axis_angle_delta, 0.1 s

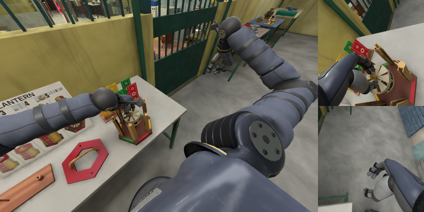R 318 -642 277, 26 16 -95, -41 -88 -26, 35, tips 15 22 124, 24 72 125, 6 72 125, -10 40 66, -21 39 60. L 458 -166 167, 0 0 -100, -70 71 0, 24, tips 15 -27 124, 23 -66 126, 6 -66 125, -10 -40 66, -22 -39 59. Base. Camera 109 -52 596, 49 -44 -75, -66 -75 0

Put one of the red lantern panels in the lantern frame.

right position: 1.2 1.2 0.0; rotation: -0.09 0.08 0.99 4.0; gripper: 2.5; thumb: 0.0 0.4 0.0; index: 0.0 -0.5 0.0; middle: 0.0 -0.4 0.0; ring: 0.0 0.0 0.0; little: 0.0 0.0 0.0
left position: 0.0 0.1 1.6; thumb: 0.0 0.0 0.0; index: 0.0 -0.1 0.0; middle: 0.0 0.0 0.0; ring: 0.0 0.0 0.0; little: 0.0 0.0 -0.1
base: 0.0 0.0 0.0
